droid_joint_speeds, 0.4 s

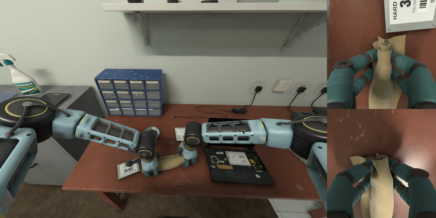R joints 91 35 -113 109 81 -67 -121, 425 -107 17, 5 1 -100, -95 -29 -5, 6, tips 19 -11 132, 19 11 132, -19 21 131, -19 -25 132. L joints 99 25 -121 115 -98 63 108, 375 67 18, 5 1 -100, 95 30 5, 7, tips 19 12 132, 19 -11 132, -19 -18 132, -19 21 132. Torso joints 616. Base. Camera 139 1 580, 77 1 -63, 2 -100 0

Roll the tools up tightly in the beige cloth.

[0.00, 0.00, 0.00, 0.00, 0.00, 0.00, 0.00, 1.00, 0.000, 0.002, -0.001, 0.000, -0.008, -0.003, 0.000, -0.005, -0.001, 0.000, 0.006, -0.001, 0.00, 0.00, 0.00, 0.00, 0.00, 0.00, 0.00, 1.00, 0.000, -0.006, -0.002, 0.000, 0.009, -0.004, 0.000, 0.008, -0.003, 0.000, -0.008, -0.001, 0.000, 0.000, 0.000, 0.000]
